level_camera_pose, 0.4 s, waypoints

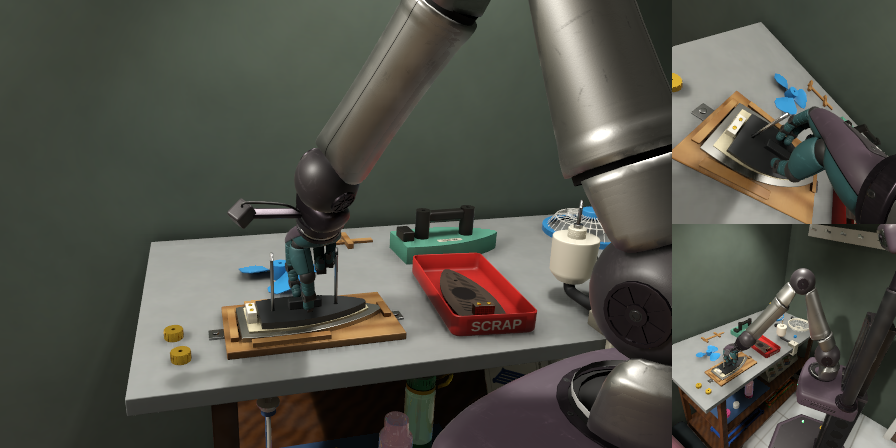R -41 373 773, 6 100 4, -26 -3 97, 28, tips 15 24 125, 24 67 125, 6 67 125, -10 41 64, -22 40 58. Base. Camera 426, 0 32 95, 100 -1 0
R490593443506600504474497597028t500500500i500500500m500500500r500500500l500500500 B500500500

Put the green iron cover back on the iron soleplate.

R491574445504600507474494596036t500497500i500506500m500505500r500500503l501500502
